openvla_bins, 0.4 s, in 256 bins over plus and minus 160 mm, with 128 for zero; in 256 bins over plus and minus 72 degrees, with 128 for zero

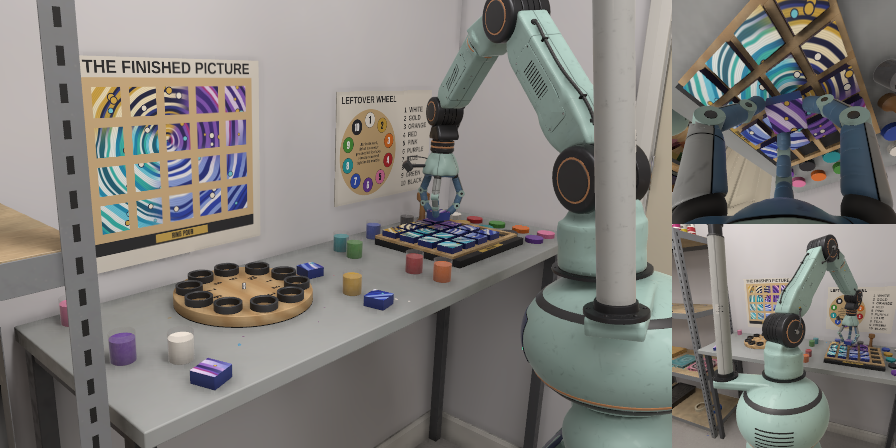R 267 -38 1558, -2 97 23, 35 -21 91, 49, tips 0 -33 147, 28 16 147, -28 16 146. Base. Camera 1297, 2 -97 -25

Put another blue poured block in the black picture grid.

148 111 198 127 191 144 60 128 128 128 128 128 128 127 128 128 128 128 128
